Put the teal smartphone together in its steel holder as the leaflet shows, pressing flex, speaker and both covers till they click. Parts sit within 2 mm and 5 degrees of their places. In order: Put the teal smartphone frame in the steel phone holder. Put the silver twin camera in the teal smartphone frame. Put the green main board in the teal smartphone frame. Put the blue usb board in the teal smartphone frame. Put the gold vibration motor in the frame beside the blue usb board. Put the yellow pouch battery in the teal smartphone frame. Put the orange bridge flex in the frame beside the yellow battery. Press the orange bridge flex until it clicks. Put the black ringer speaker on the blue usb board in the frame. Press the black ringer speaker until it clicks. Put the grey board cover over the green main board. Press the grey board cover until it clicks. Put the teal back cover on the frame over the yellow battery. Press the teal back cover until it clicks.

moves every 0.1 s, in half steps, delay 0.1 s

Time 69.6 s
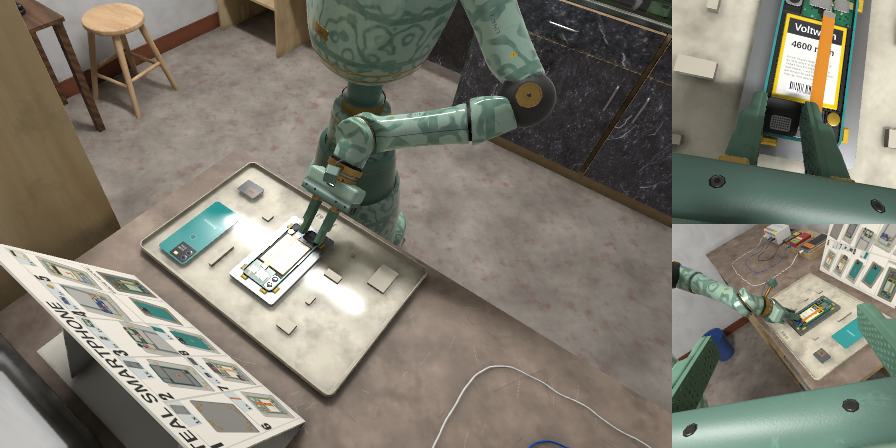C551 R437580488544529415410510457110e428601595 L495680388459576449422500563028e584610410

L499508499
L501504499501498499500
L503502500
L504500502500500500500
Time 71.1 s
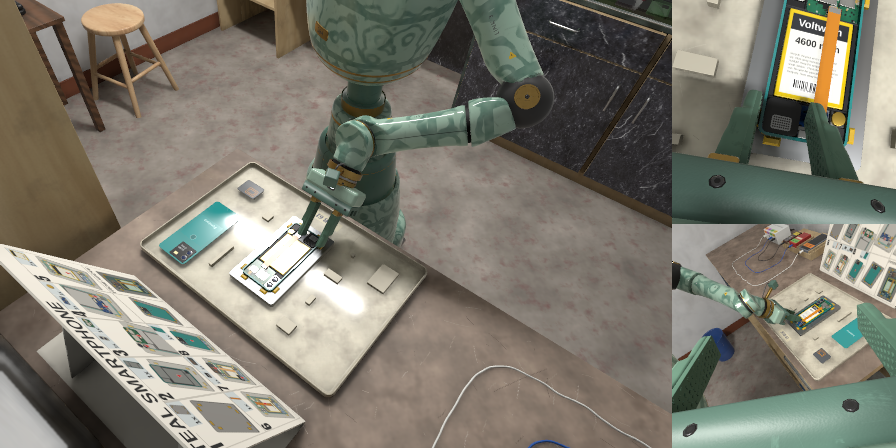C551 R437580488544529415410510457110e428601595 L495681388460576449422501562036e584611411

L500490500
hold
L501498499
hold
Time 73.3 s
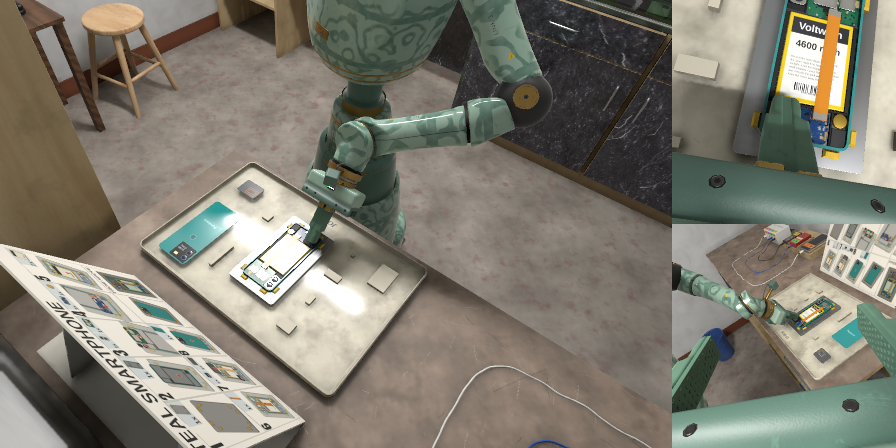C551 R437580488544529415410510457110e428601595 L495682387459575447422502562000e584612411

hold
hold
L501510501
L501500501
L500490503
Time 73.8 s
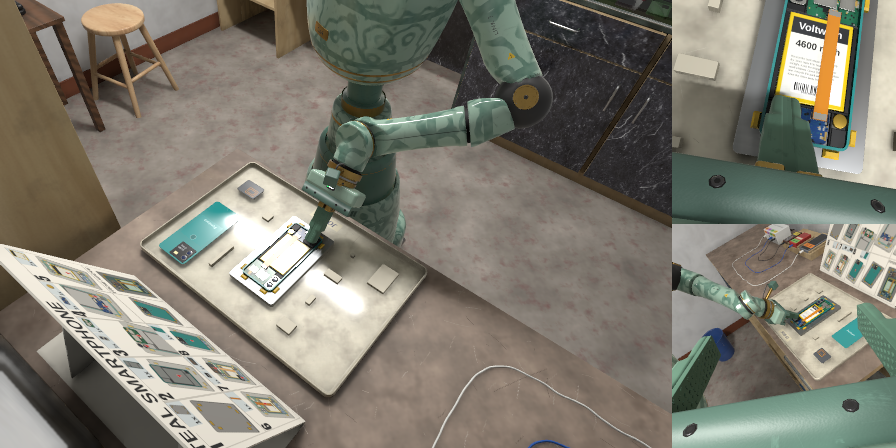C551 R437580488544529415410510457110e428601595 L495681387460575447422502562000e584612411

L500480503
L500482500
hold
hold
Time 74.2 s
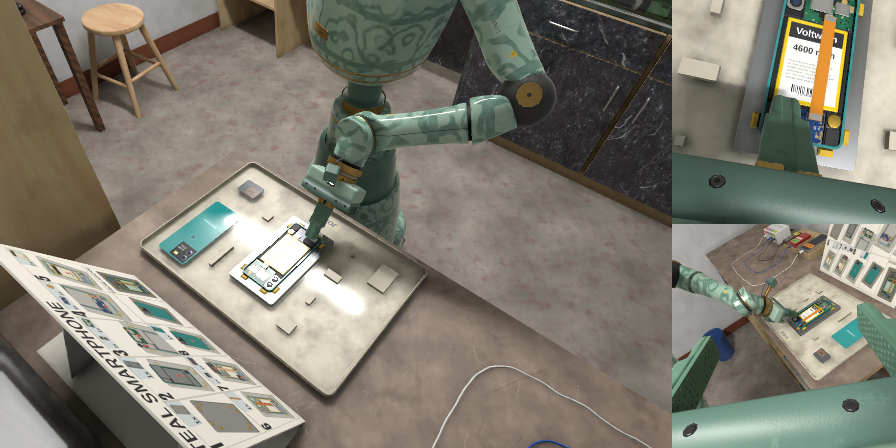C551 R437580488544529415410510457110e428601595 L495679388460576448422501562000e584610410

hold
hold
hold
L500486500500500500540
L496474504500500500540
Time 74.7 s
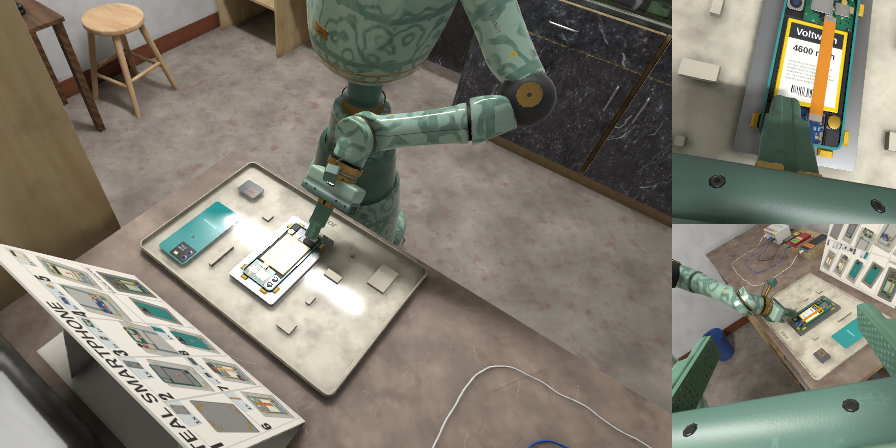C551 R437580488544529415410510457110e428601595 L495678387460576448422501562000e584610410

L479474525503500497540
L460480545506500497518
L445488561509500495500
L436492570507502493500
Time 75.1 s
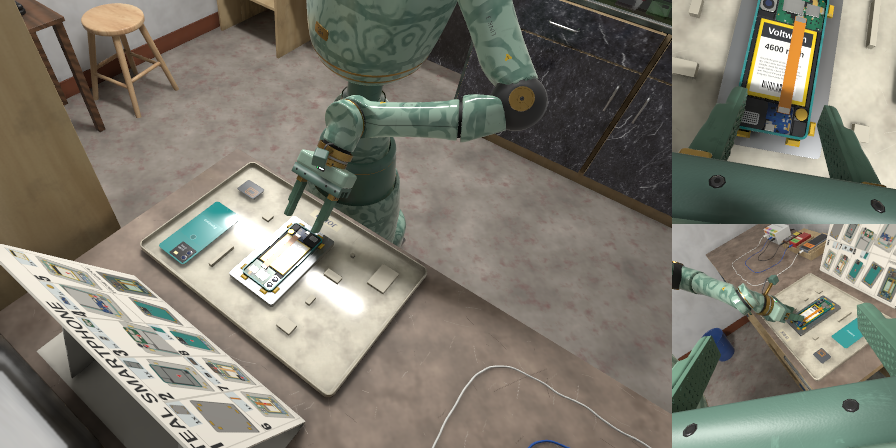C551 R437580488544529415410510457110e428601595 L489674394461578450422501562058e581612410

L432496574507502493500
L433500575509500492500
L433504575509500492500
L433506572509500495500e423550555
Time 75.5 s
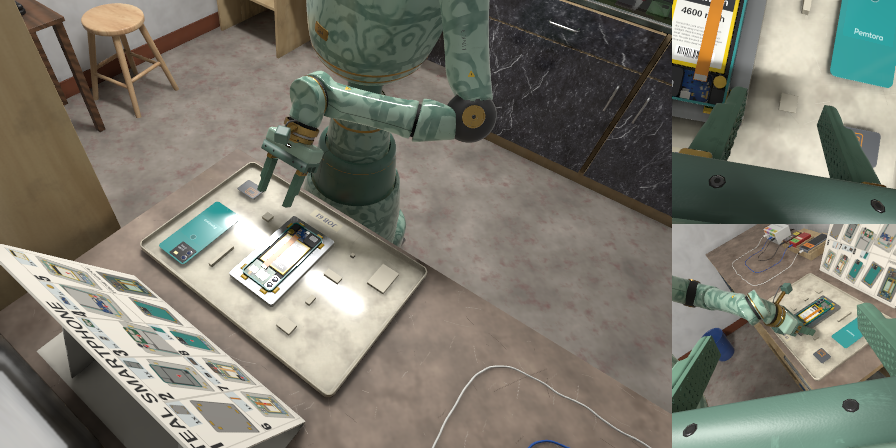C551 R437580488544529415410510457110e428601595 L474673410466583456422501563058e566626418

L442510564507500496500
L455512552506500495500
L470514536
L482514522503500500500
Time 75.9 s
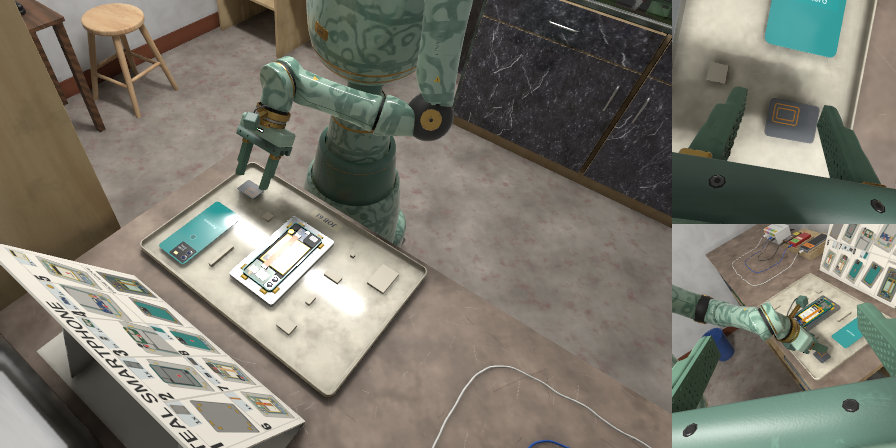C551 R436580488544529415410510457110e428601595 L462676423469586460422501563058e551634428

L493510510
hold
hold
hold
hold
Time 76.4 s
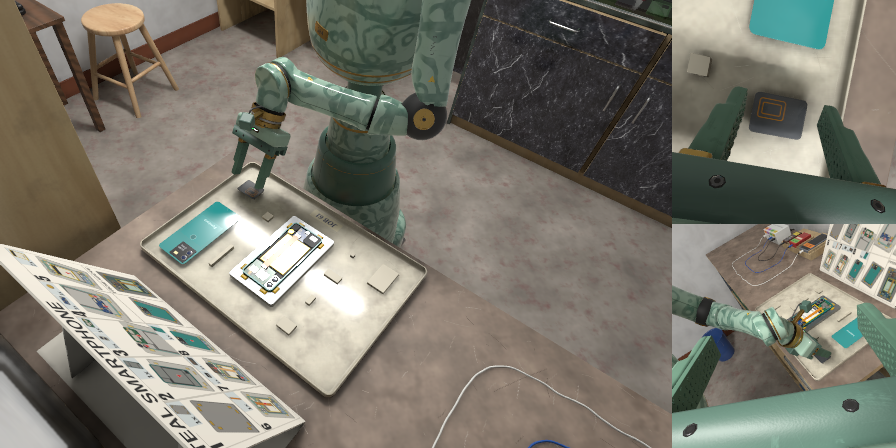C551 R436580488544529415410510457110e428601595 L461677424469587461422501563058e548635430

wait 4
L501516499
L501530501
L501530501
L501524501
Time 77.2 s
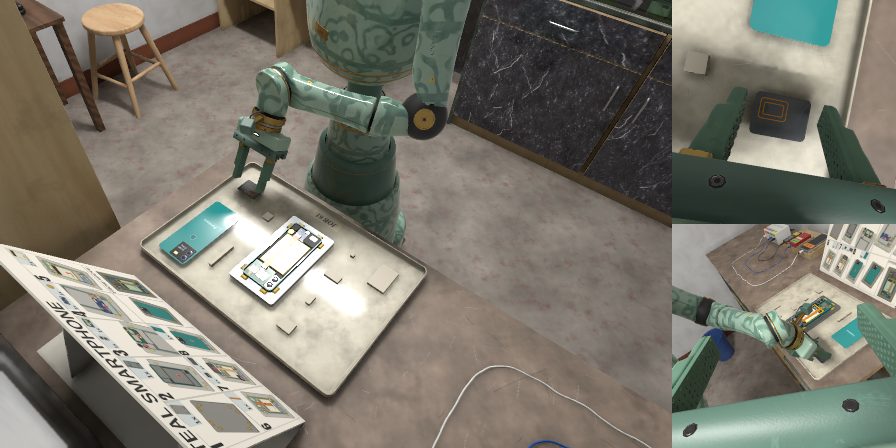C551 R437580488544529415410510457110e428601595 L461681424469587461422501563058e549635430

L500516500
L500510500
hold
hold
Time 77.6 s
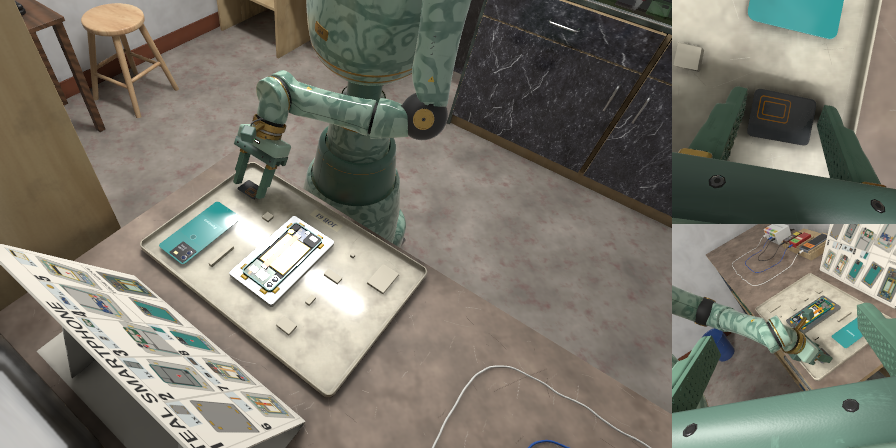C551 R437580488544529415410510457110e428601595 L461685424469587461422501563058e549635430

hold
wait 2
L500500500500500500460
L500500500500500500460
L501498501500500500460
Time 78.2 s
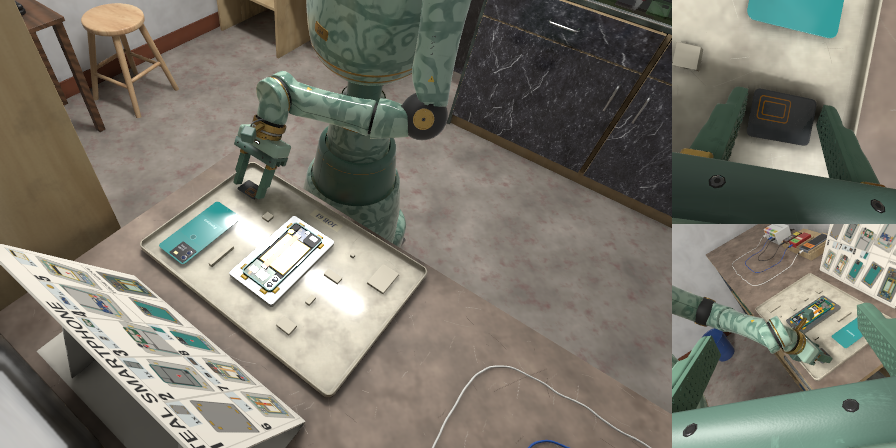C551 R437580488544529415410510457110e428601595 L461685424469587461422501563049e549635430

L501498501500500500490
L501490499500500500490
L500476497500500500490
L504464480
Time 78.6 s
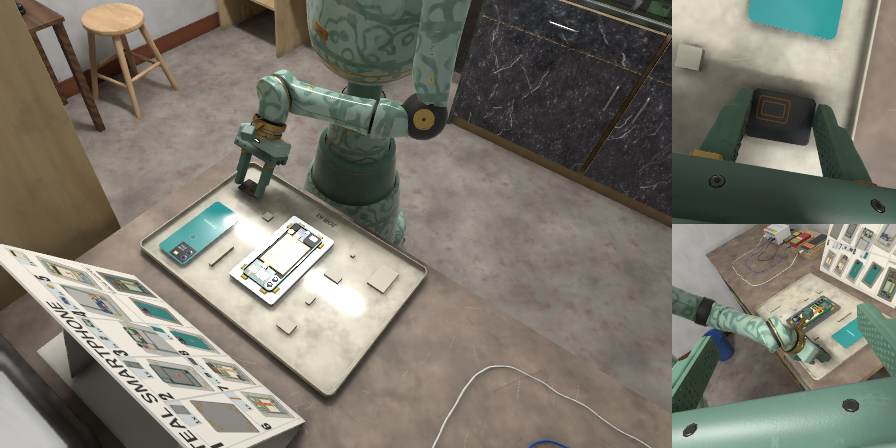C551 R437580488544529415410510457110e428601595 L461683424469587461422501563049e549635430

L509458451
L512462424
L517472403
L518484393
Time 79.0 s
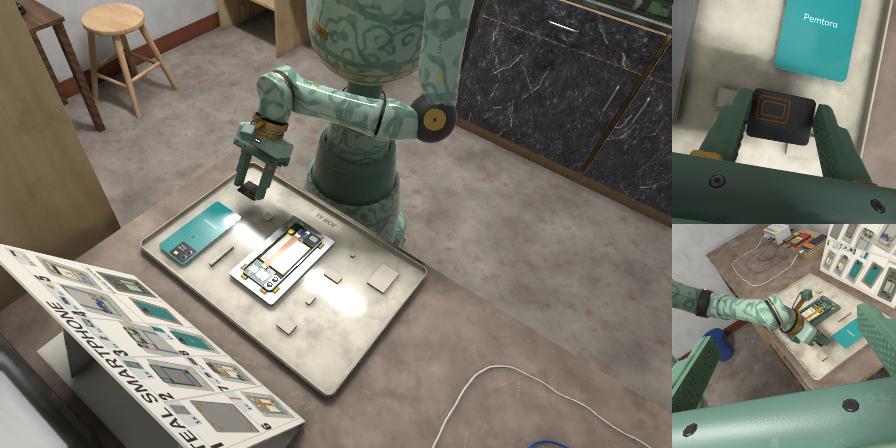C551 R437580488544529415410510457110e428601595 L463675412469587461422501563049e551632424

L519492390
L519496390e520464460
L517502389e516468467
L518510396e510472472
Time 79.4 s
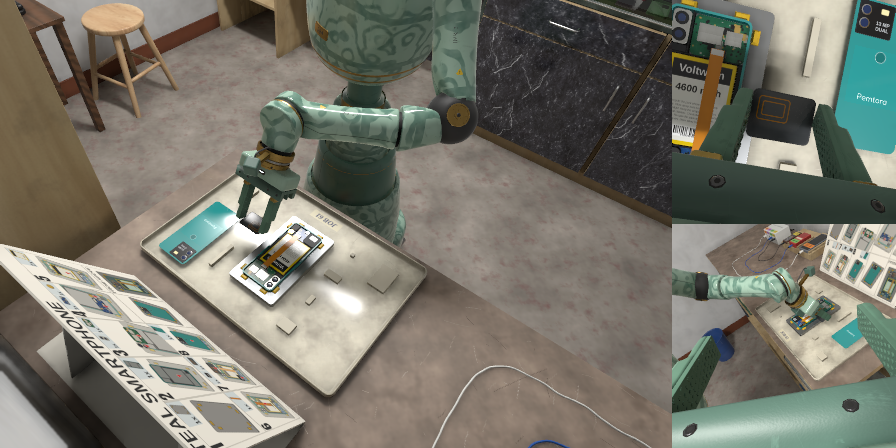C551 R437580488544529415410510457110e428601595 L467674388469587461422501563049e556623413

L516516409
L513520431
L509522459
L504518480
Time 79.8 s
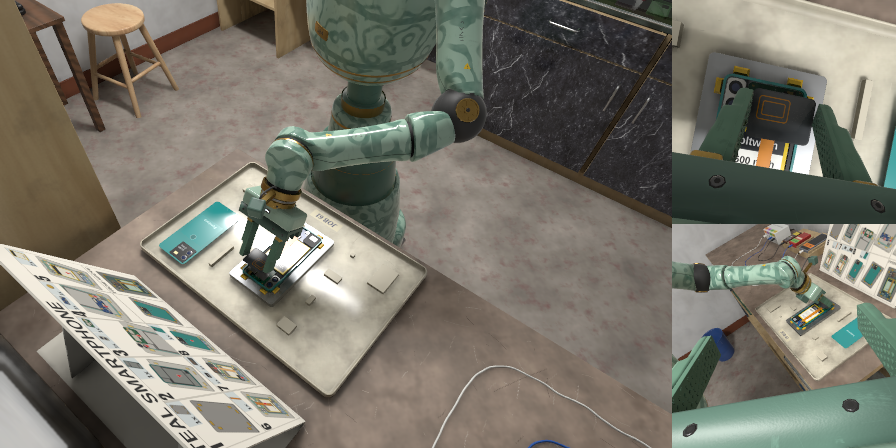C551 R437580488544529415410510457110e428601595 L471678370469587461422500563049e557618408

hold
hold
hold
hold
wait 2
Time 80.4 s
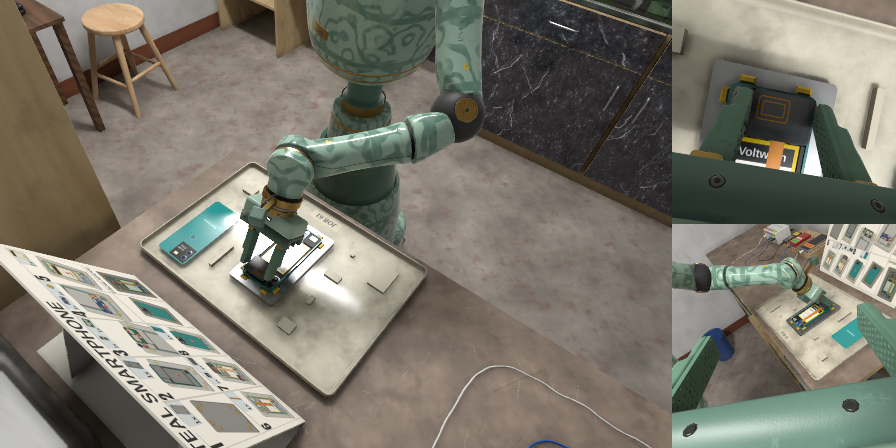C551 R437580488544529415410510457110e428601595 L471680369469587461422501563049e557618408

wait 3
L500504503
L500508503
L500508500
L500504500
hold
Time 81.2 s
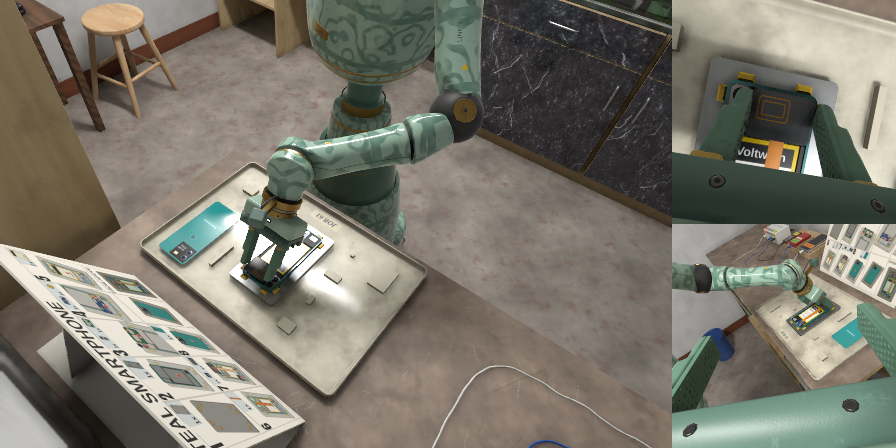C551 R437580488544529415410510457110e428601595 L471681369469587461422501563049e556619409

L501500501
hold
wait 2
L500498500499500501510
L500498500499500501508
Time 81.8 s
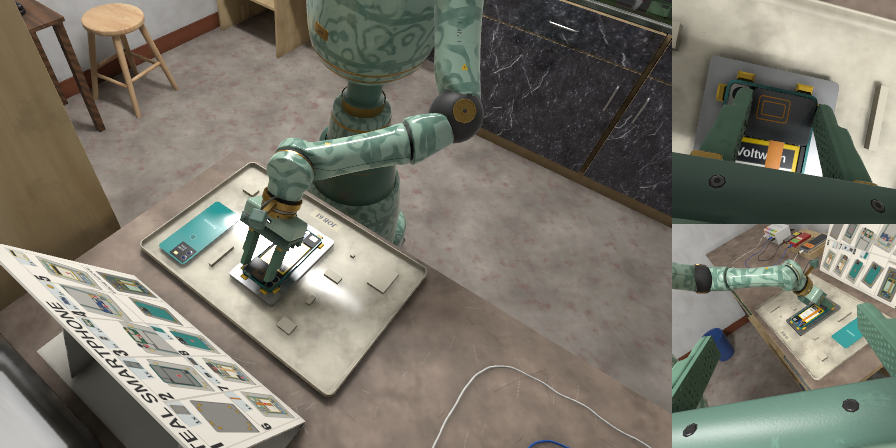C551 R437580488544529415410510457110e428601595 L471682369469587461422501563049e556619409

L500500500500500500500
hold
L500496500
L501492501
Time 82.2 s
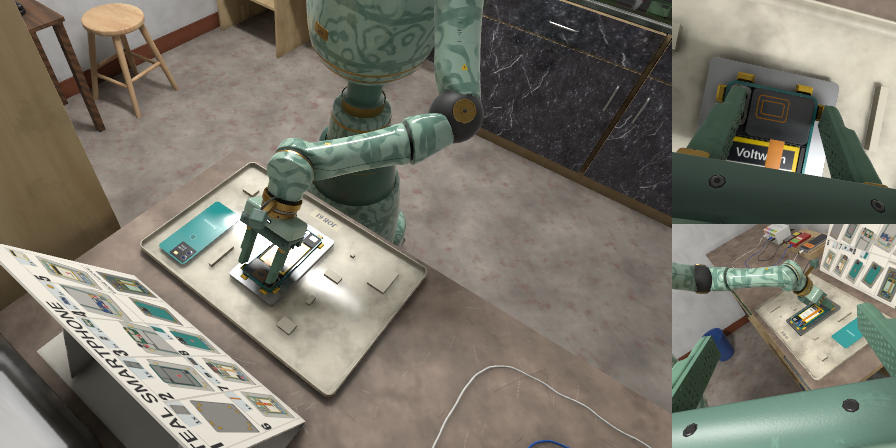C551 R437580488544529415410510457110e428601595 L471682369469586461422501563059e556619409

L501490501
hold
hold
hold
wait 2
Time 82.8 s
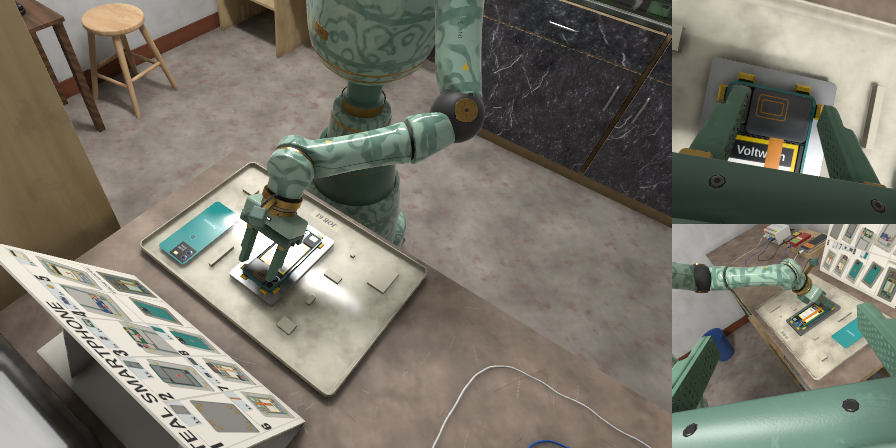C551 R437580488544529415410510457110e428601595 L471680369469586461422501563057e557619409

L500500497500500500460
L500500497499500501460
L500500500499500501460
L500500500500500500483
L500504500
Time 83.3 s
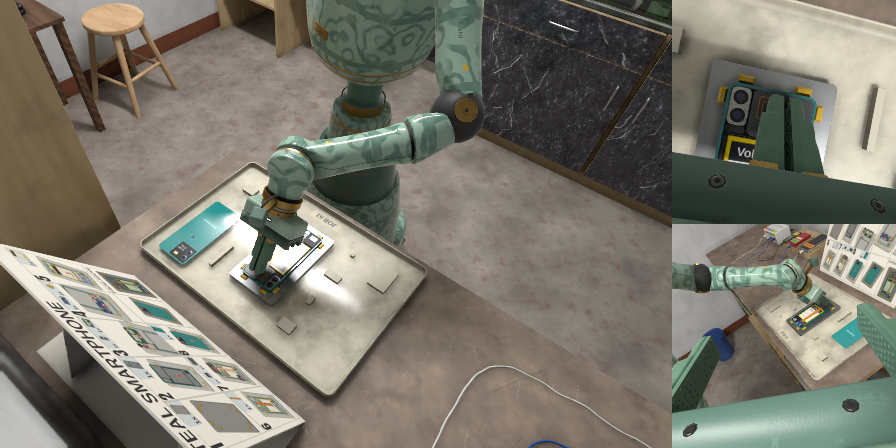C551 R436580488544529415410510457110e428601595 L471680369468586460422501563001e557619409

L500506500
L501508501
L501506501
hold
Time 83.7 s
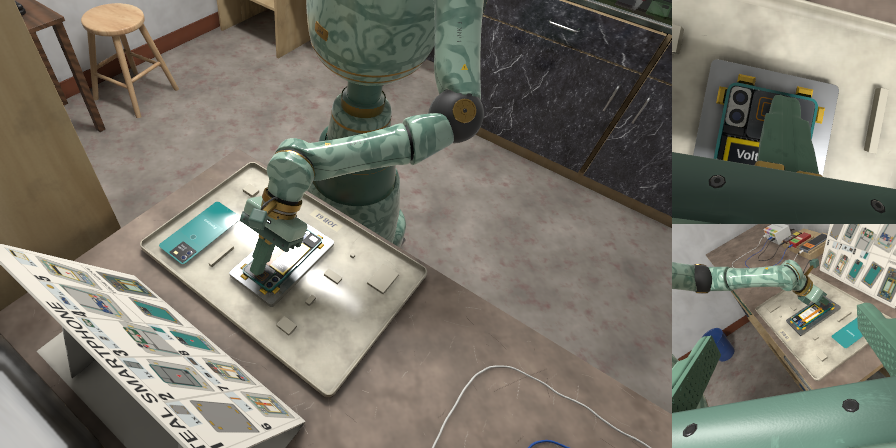C551 R437580488544529415410510457110e428601595 L470681369468586460422501563000e556619409

hold
L501510501
L501514501
L501518501
L501522501
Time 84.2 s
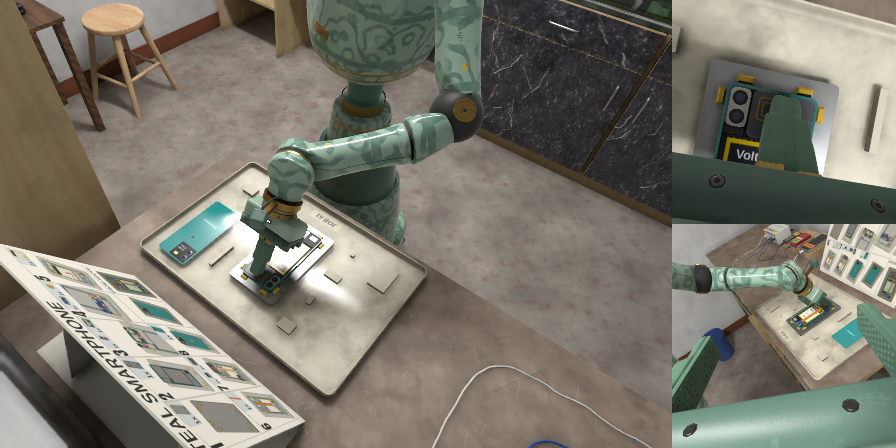C551 R437580488544529415410510457110e428601595 L470682369468586460422500563000e556619409

hold
hold
L501510501
L501500501
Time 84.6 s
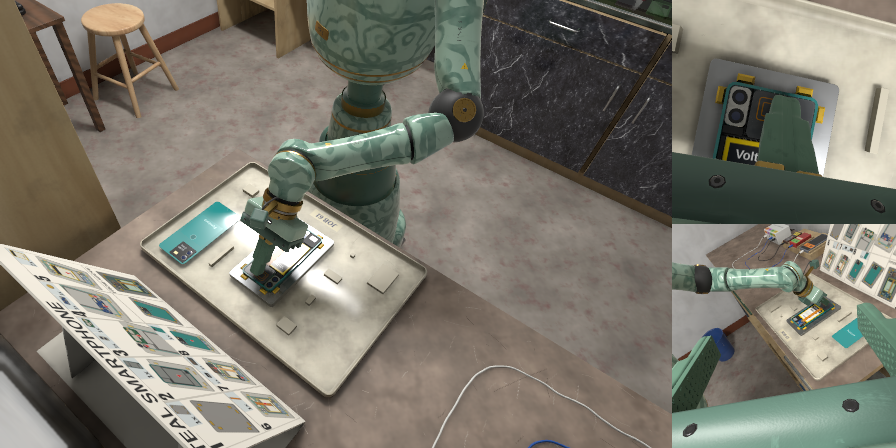C551 R437580488544529415410510457110e428601595 L470682369468586459422501563000e556619409

L501488501
L501480501
L500482500
hold
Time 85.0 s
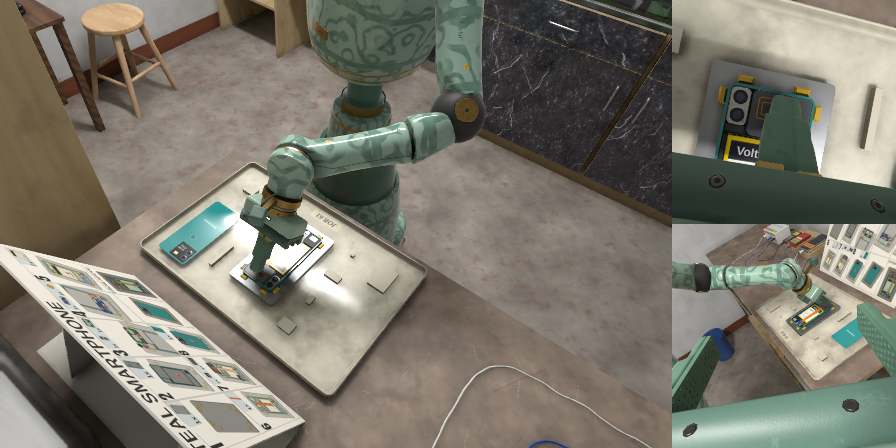C551 R437580488544529415410510457110e428601595 L470679369468586460422501563000e557618408

hold
hold
L501484501500500500540
L494472505500500500540
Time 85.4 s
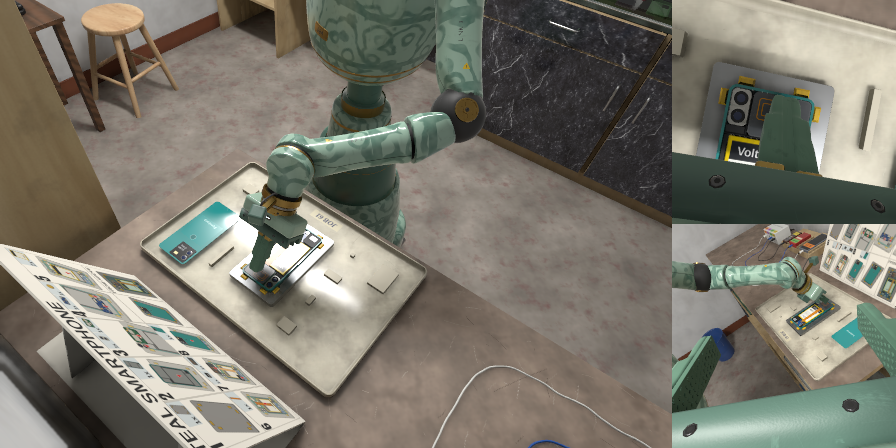C551 R436580488544529415410510457110e428601595 L470679369469586460422501563000e557618408

L474474519500500500540
L449482536500500500540
L429488549497500500532
L420494558e426528535
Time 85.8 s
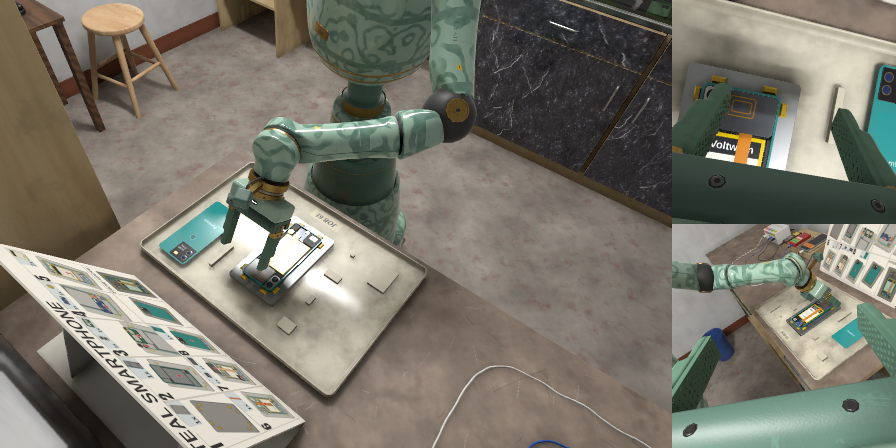C551 R437580488544529415410510457110e428601595 L463674374468586460422501563085e553619408

L418498559
L418504559499498501500
L429508552
L442512543
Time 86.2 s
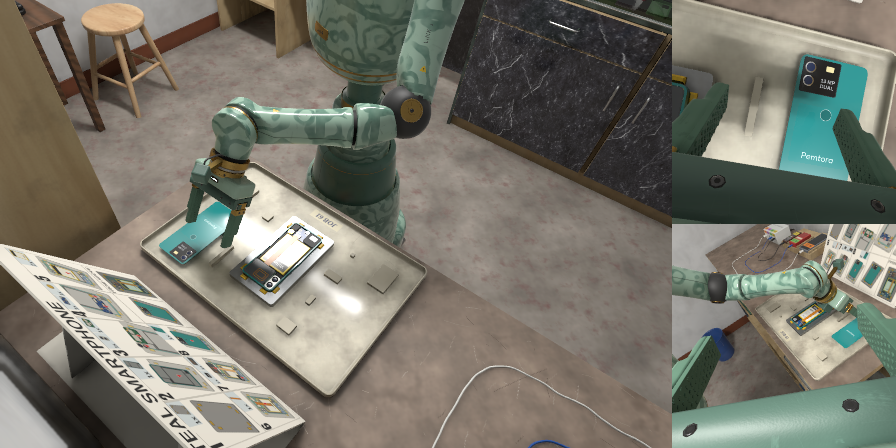C551 R437580488544529415410510457110e428601595 L445674386469586459422501562085e536623416

L459514529
L478514518
L491508508
hold
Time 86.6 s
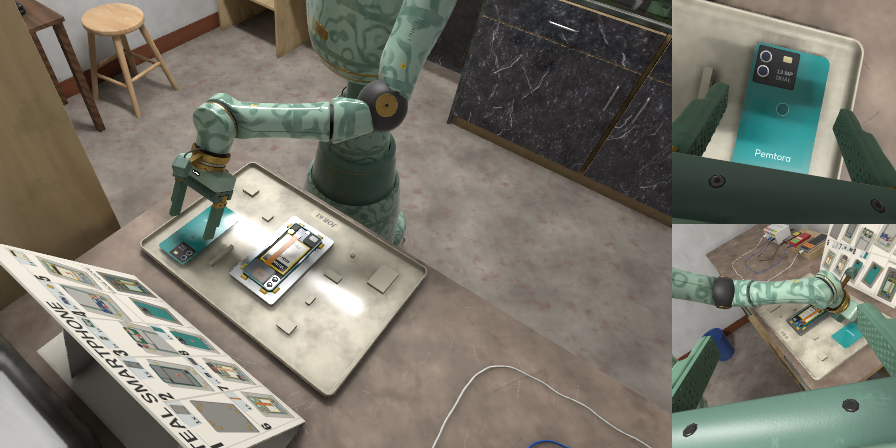C551 R436580488544529415410510457110e428601595 L437677392469586459422501562085e526624421

L500500500499500499500
hold
hold
hold
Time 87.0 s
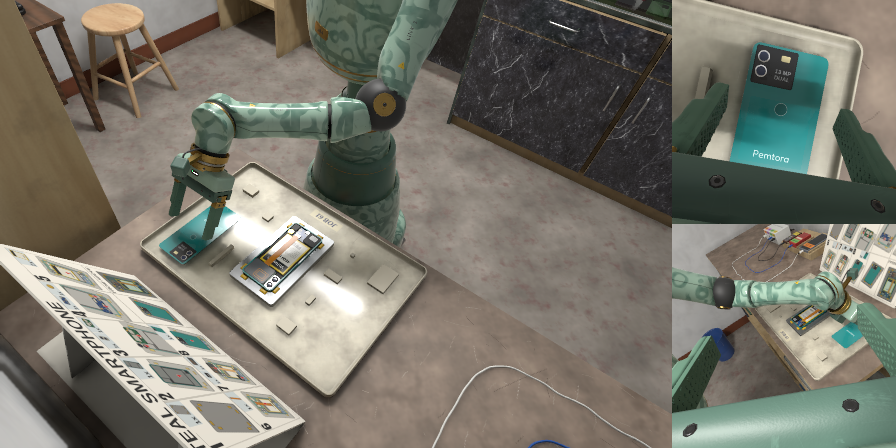C551 R437580488544529415410510457110e428601595 L437677392469585458422502562085e526624422

hold
hold
hold
L503500500
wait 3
L499514501501500501500
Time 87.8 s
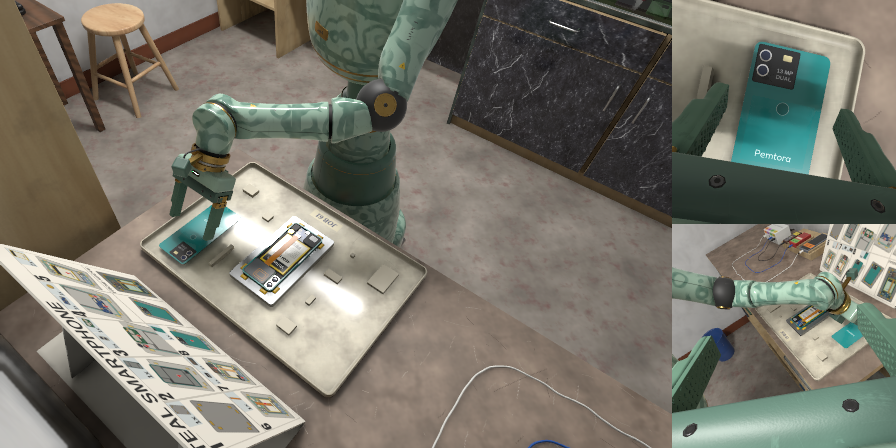C551 R437580488544529415410510457110e428601595 L437678392469585458422502562085e526624422

L497530500
L499532501500500503500
L500524500
L501516501
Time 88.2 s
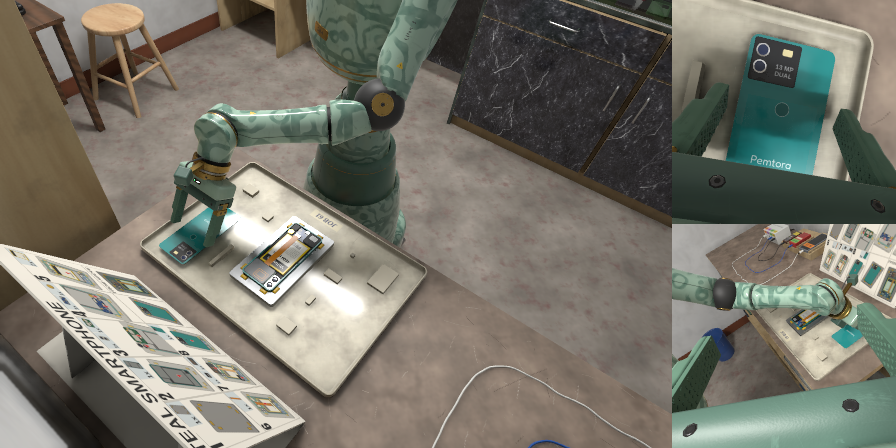C551 R436580488544529415410510457110e428601595 L437683392468585459422501562085e525625423

L500508500
hold
hold
L501500501
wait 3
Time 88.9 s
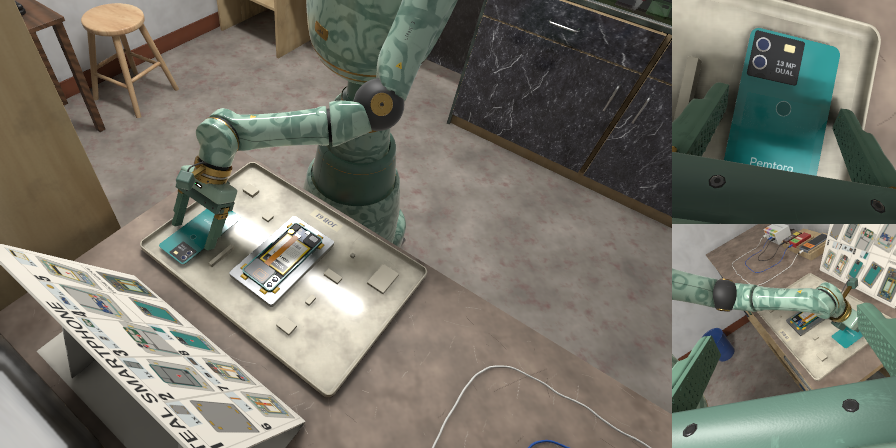C551 R437580488544529415410510457110e428601595 L437685392468585458422501562085e525625423

L500498500500500500460
L500498500500500500460
L500498500500500500490
L500500500500500500490
L501492501500500500490
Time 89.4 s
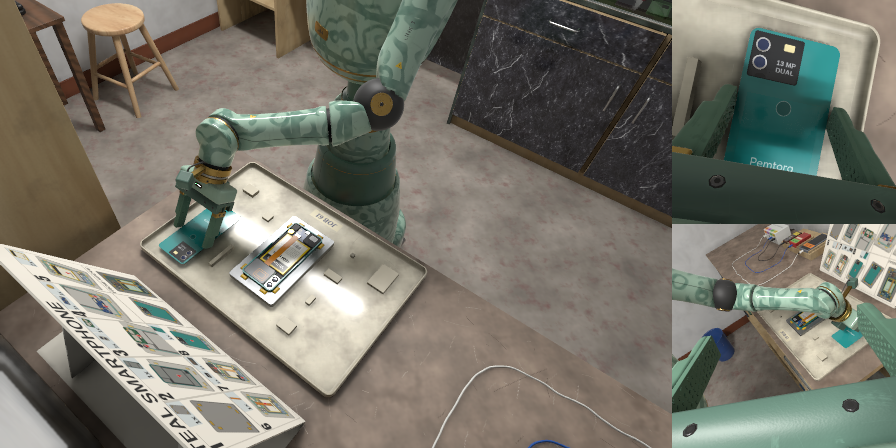C551 R436580488544529415410510457110e428601595 L437685392468585458422501562073e525625423

L501480501
L513468496
L532460487
L553462478
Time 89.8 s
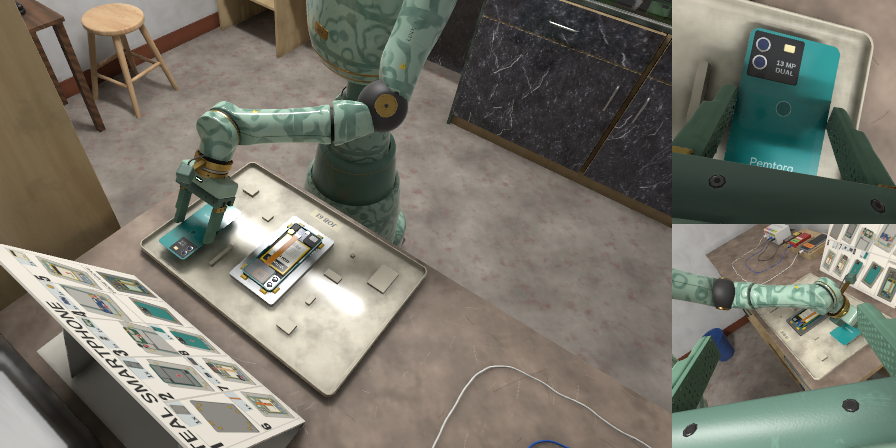C551 R436580488544529415410510457110e428601595 L438680391468585458422501562073e527625422

L573470470500502500500
L588480465
L592490464
L592498464e587484474
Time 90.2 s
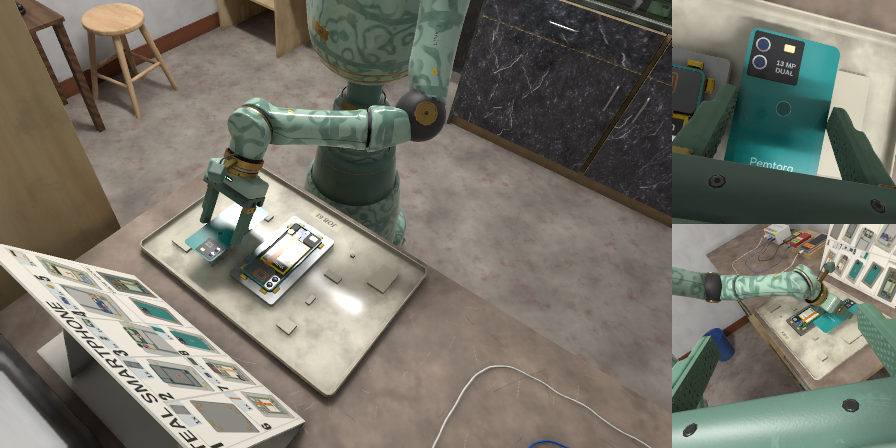C551 R437580488544529415410510457110e428601595 L455674385467585458422501563073e542624415

L592506464
L585512468
L570516473
L550520481
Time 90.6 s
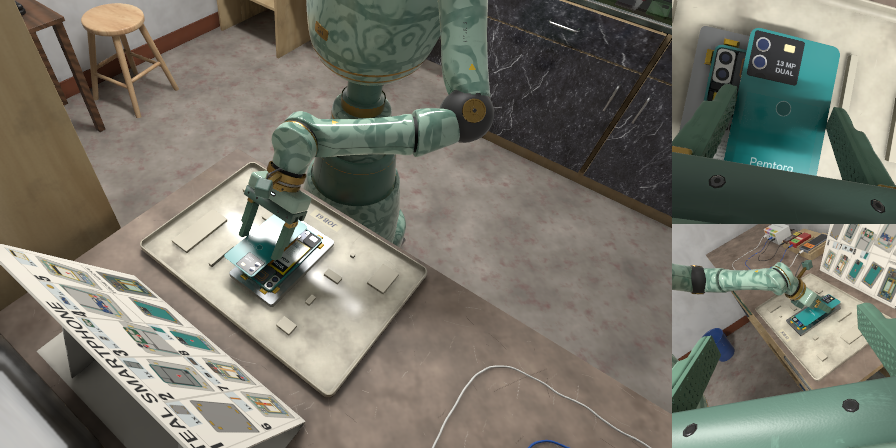C551 R437580488544529415410510457110e428601595 L473676378467585458422501563073e561619410

L530520488
L516516494
L507508499
hold
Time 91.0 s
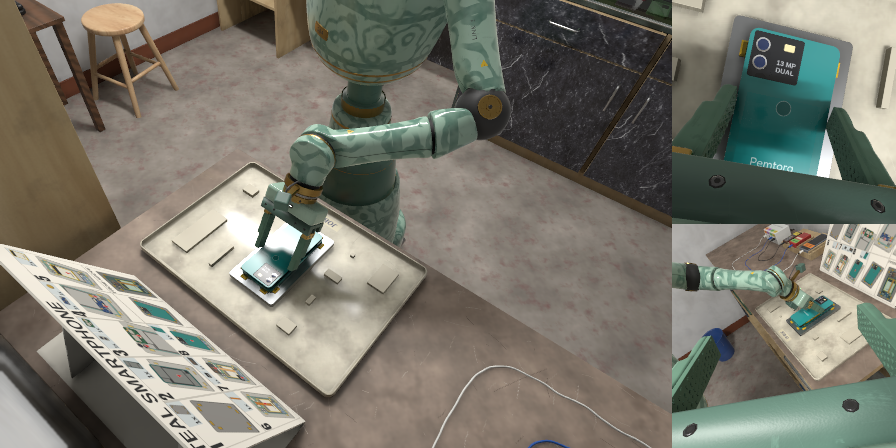C551 R436580488544529415410510457110e428601595 L479680376467585459422501563073e567617409

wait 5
L499498501
hold
hold
hold
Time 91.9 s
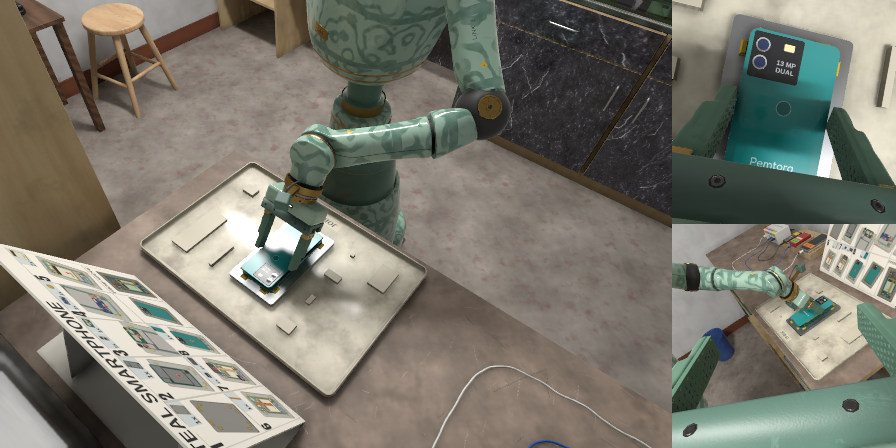C551 R437580488544529415410510457110e428601595 L479680376467585458422501563073e567617409

L500504500501500501500
L500508500
L503508500
L503506500
L500502500
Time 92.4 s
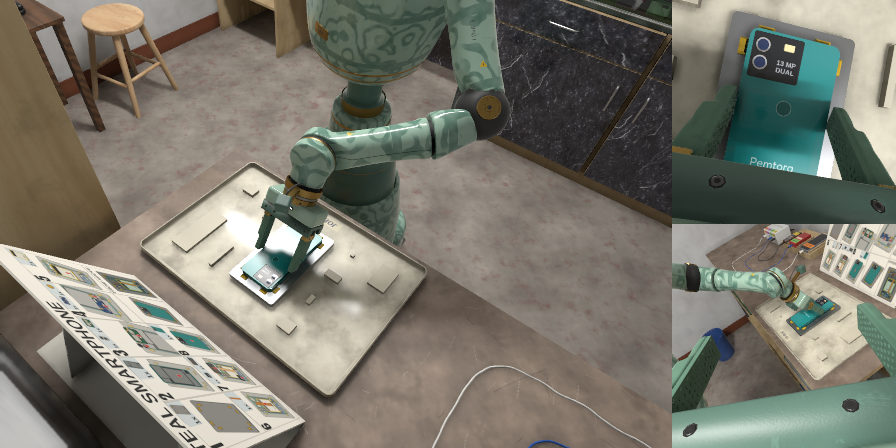C551 R437580488544529415410510457110e428601595 L479681376467585459422500563073e567617409

hold
hold
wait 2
L500500500500500500510
L500500500500500500508
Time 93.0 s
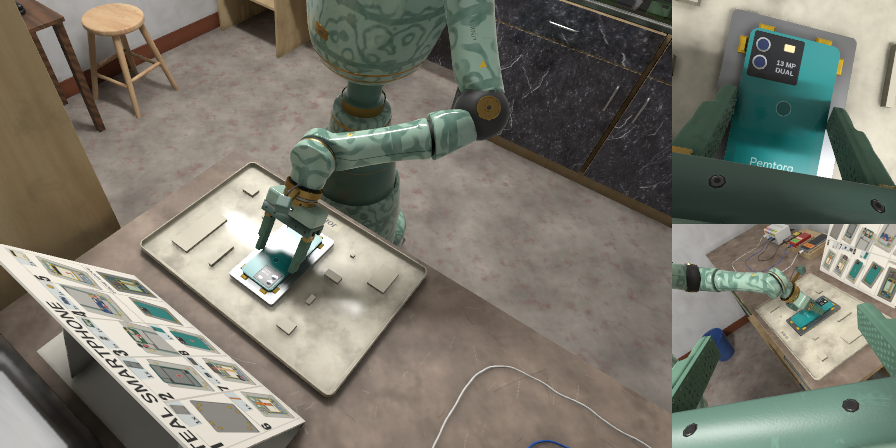C551 R437580488544529415410510457110e428601595 L479681376467585459422500563073e567617409

hold
hold
L501496501
L501492501
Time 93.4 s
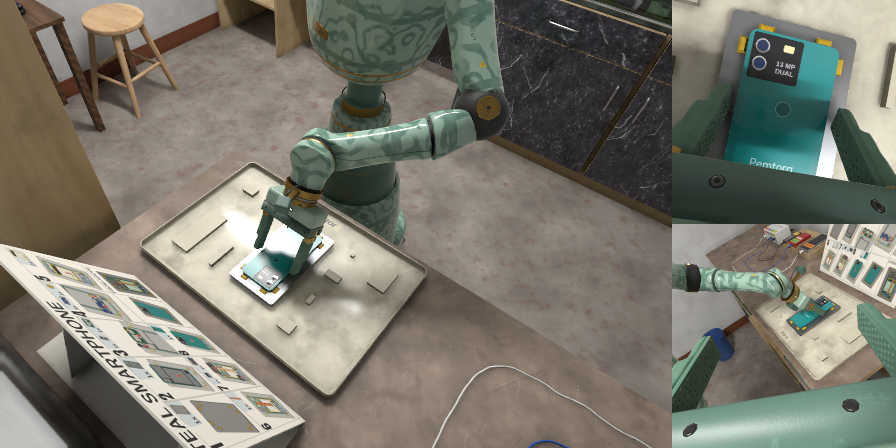C551 R437580488544529415410510457110e428601595 L479681376467585459422500563081e567617409

L501490499
hold
L500498500
hold
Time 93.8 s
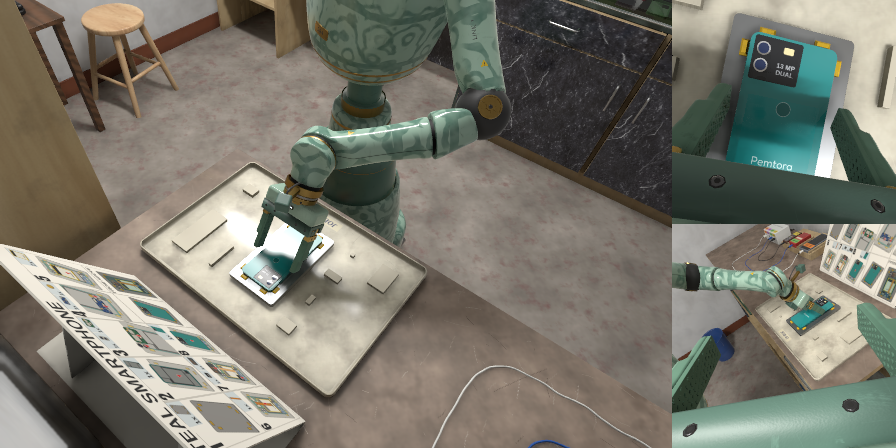C551 R437580488544529415410510457110e428601595 L479680376467585459422500563081e567616409

hold
L509500510500500500460
L516500520499500499460
L512498516497500500460
L504500504500500500460
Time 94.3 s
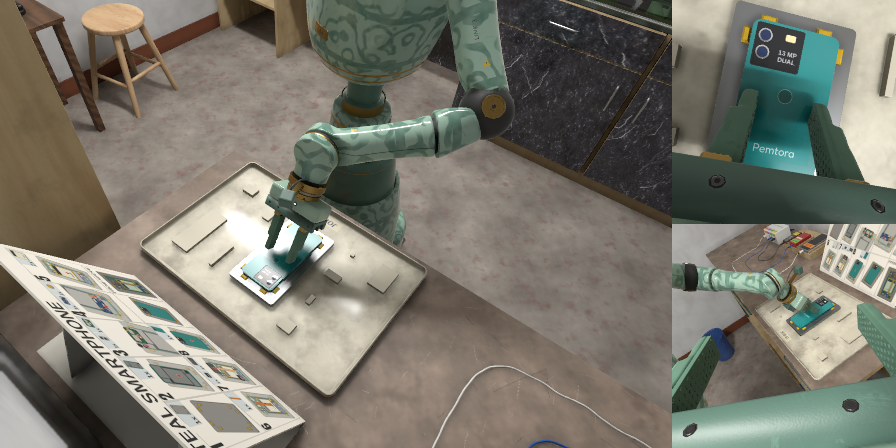C551 R437580488544529415410510457110e428601595 L481680378467585459422501563032e569616409

L500504500500500500468
L500506500
L500506500
L500506500
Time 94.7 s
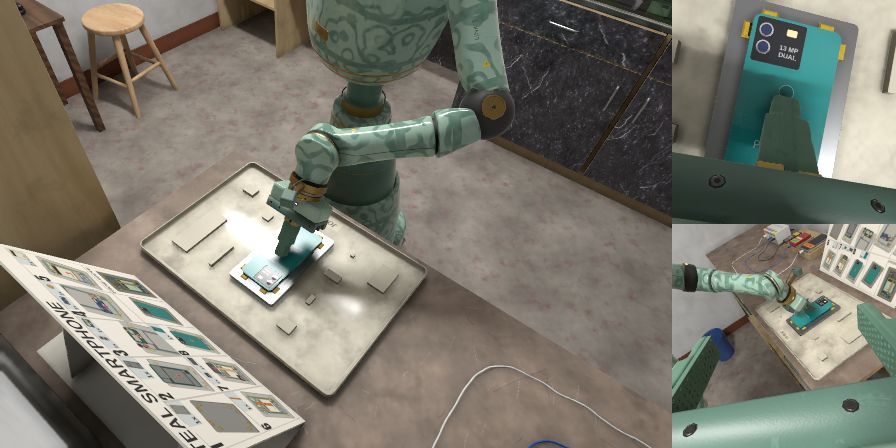C551 R436580488544529415410510457110e428601595 L481681378467585458422501563000e569617409

hold
hold
L501510501
L501516501
L501520501
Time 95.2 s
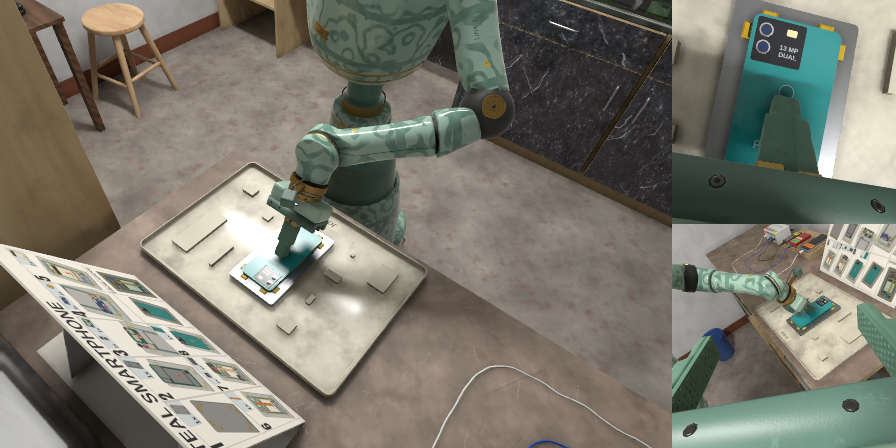C551 R437580488544529415410510457110e428601595 L481681378467584458422501563000e569617409

L501524501
L501526501
hold
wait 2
L500514500
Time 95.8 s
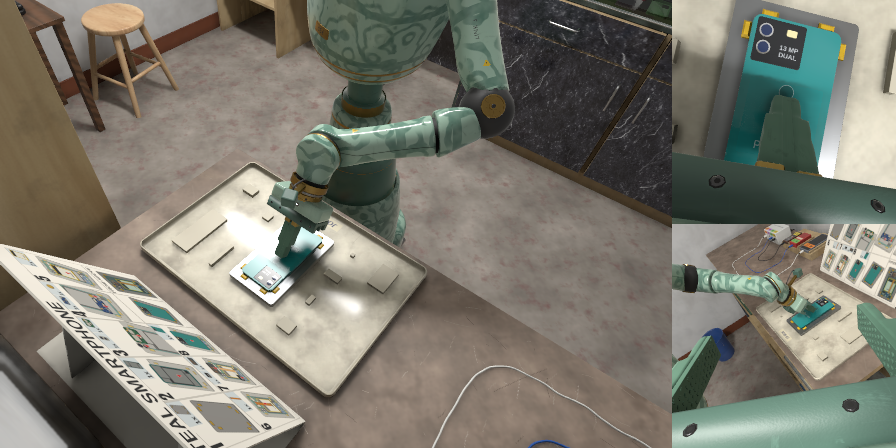C551 R437580488544529415410510457110e428601595 L481681379466584457422501563000e569617410

L500502500
L500488500e503498500
L500476500
L501480501
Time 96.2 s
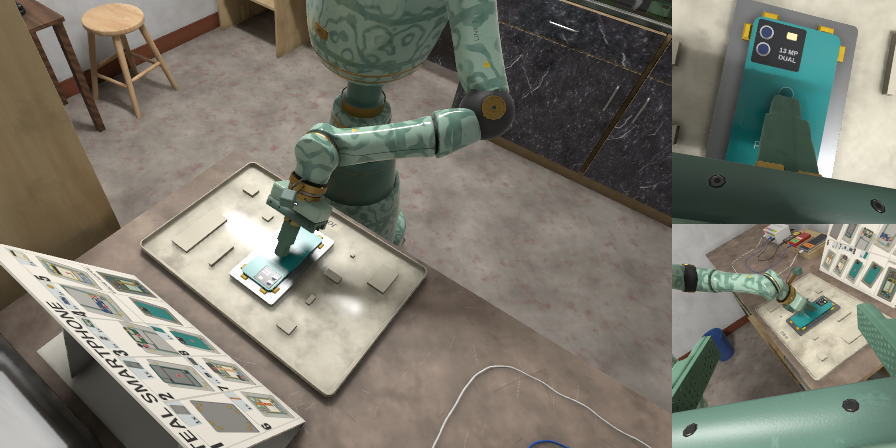C551 R436580488544529415410510457110e428601595 L481680378467585458422501563000e569617409

hold
L500498500
hold
L501496501500500500540
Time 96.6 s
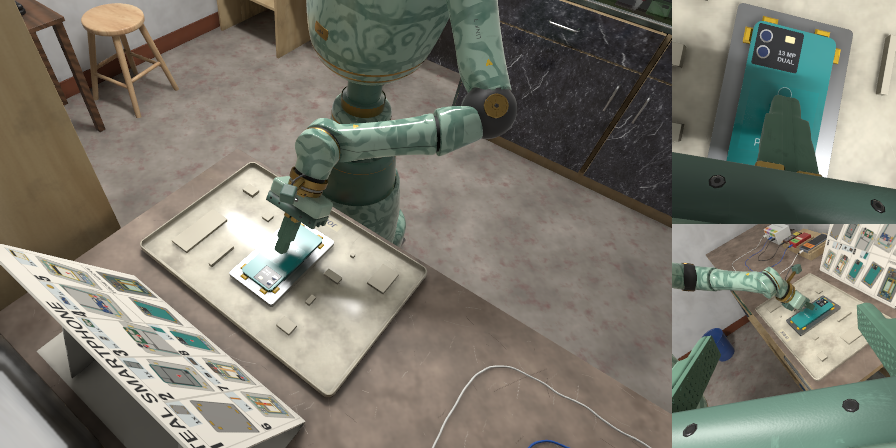C551 R436580488544529415410510457110e428601595 L481678378467585458422501563000e570616409

L507480507500500500540
L514460515500500500540
L522440524500500500540
L526426531500500500540
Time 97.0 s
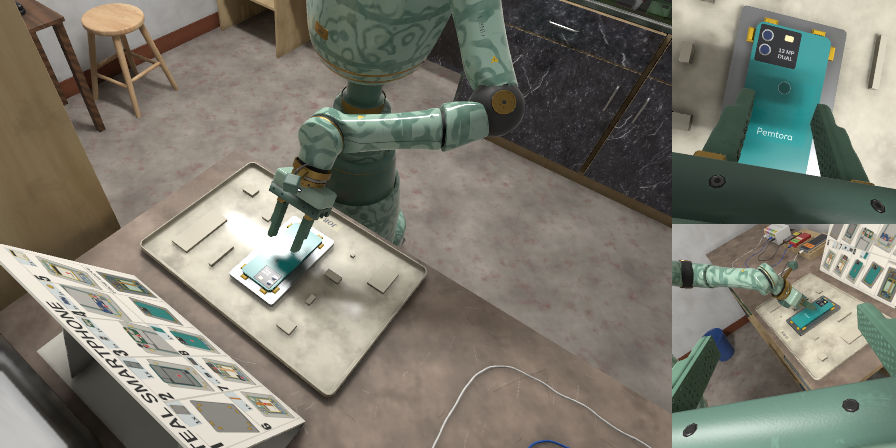C551 R436580488544529415410510457110e428601595 L483672381467585458422501563061e572614408

L526424531501500499514
L523430528
L516448520e515474489
L512466513
